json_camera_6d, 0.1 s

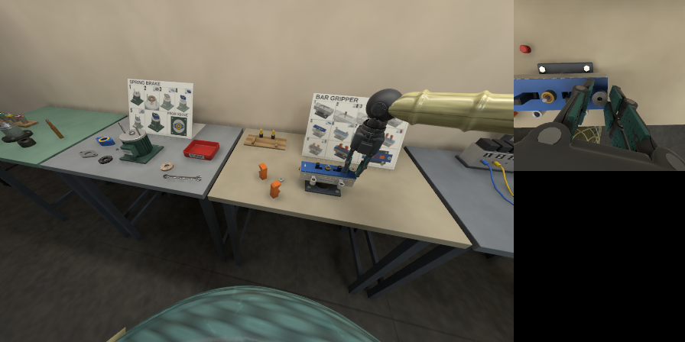R 358 -12 635, 0 75 67, 86 34 -38, 29. Base. Camera 532, 0 -74 -67
{"arm": {"position": [0.358, -0.012, 0.635], "rotation": [0.512, -0.574, 0.639, 0.859, 0.339, -0.383], "gripper": 0.029}, "base": [0.000, 0.000, 0.000]}

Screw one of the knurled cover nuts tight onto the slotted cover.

{"arm": {"position": [0.358, -0.012, 0.636], "rotation": [0.083, -0.666, 0.742, 0.997, 0.053, -0.063], "gripper": 0.029}, "base": [0.000, 0.000, 0.000]}
